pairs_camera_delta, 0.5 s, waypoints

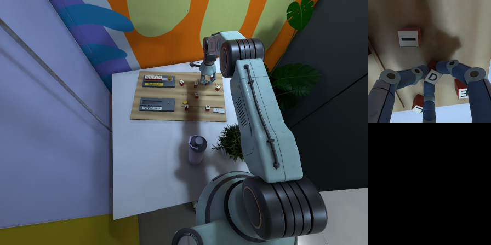R 130 -250 978, 0 45 89, 68 -66 33, 17, tips 0 -10 145, 18 9 146, -17 9 146. Base. Head -12 63. Camera 1545, 0 -45 -89

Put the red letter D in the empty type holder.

position x=-23 y=-16 z=-52 rotation rx=+0.1 ry=-4.1 rz=-8.1 grip=-15 thumb thumb_x=+0 thumb_y=+7 thumb_z=-3 index index_x=-14 index_y=-5 index_z=-6 middle middle_x=+14 middle_y=-5 middle_z=-6 | base forward=+0 left=+0 turn_left=+0.0
